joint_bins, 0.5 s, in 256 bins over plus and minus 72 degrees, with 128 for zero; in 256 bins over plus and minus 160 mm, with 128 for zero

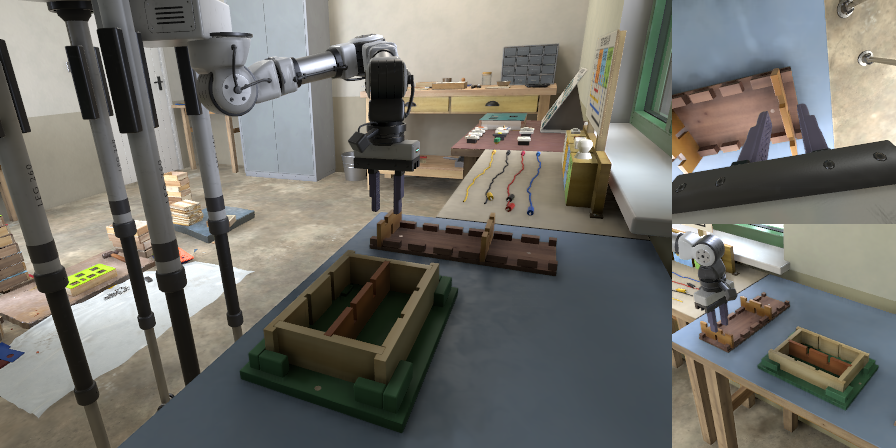R joints -37 100 93 130 84 81 21, 568 -171 74, 0 0 -100, -92 39 0, 32. Torso joints 586. Base. Camera 520 -923 320, -6 94 -35, 100 5 -4

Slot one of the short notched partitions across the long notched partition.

129 124 138 128 137 123 127 74 128 128 128 128
